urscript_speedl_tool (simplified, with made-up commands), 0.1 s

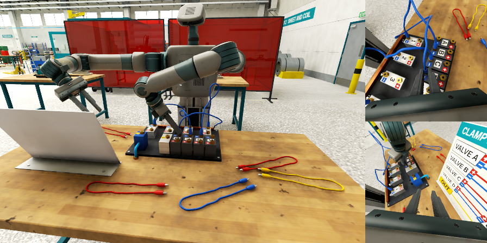R -395 269 823, 68 71 -18, -57 36 -74, 34. L -23 365 836, 52 83 19, 35 0 -94, 13. Base. Camera 1327, 0 36 93, 100 0 0

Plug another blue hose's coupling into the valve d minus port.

right: speedl(in_tool([0.000, 0.000, 0.000, 0.00, 0.00, 0.00]), a=5)
right: rq_move(186)
left: speedl(in_tool([0.013, 0.001, -0.024, 0.00, 0.00, 0.00]), a=5)
left: rq_move(255)
set_base([0.000, 0.000, 0.00])
